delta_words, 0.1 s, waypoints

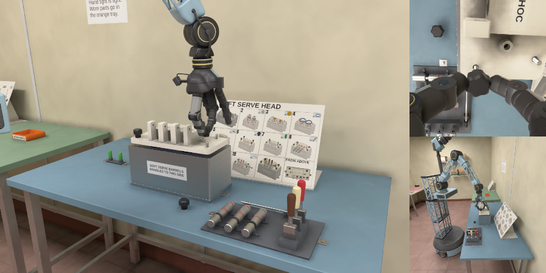R -4 244 1013, 2 100 4, 50 -4 87, 24, tips 0 -24 176, 30 99 175, 0 23 178, -30 98 175. Base. Camera 486, -1 26 96, 100 3 0

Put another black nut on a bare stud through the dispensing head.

R right 2 down 4 near 2 tipright 1 close 15t500509497i500500500m500489496r500500500 B500500500
